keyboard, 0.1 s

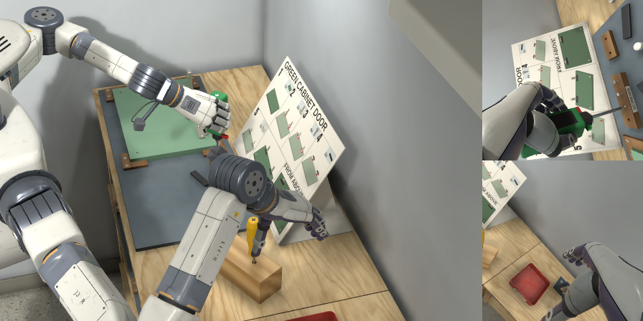R 73 982 1032, 0 100 0, 86 0 51, 96, tips 15 -12 123, 21 106 124, 4 106 125, -13 107 122, -28 104 102. L -70 1144 1623, 42 69 59, -78 -6 62, 36, tips 17 -20 124, 20 -71 126, 4 -70 126, -13 -68 122, -28 -67 109. Base. Camera 1328, 0 61 79, 100 0 0

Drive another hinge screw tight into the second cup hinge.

L> f1 x15
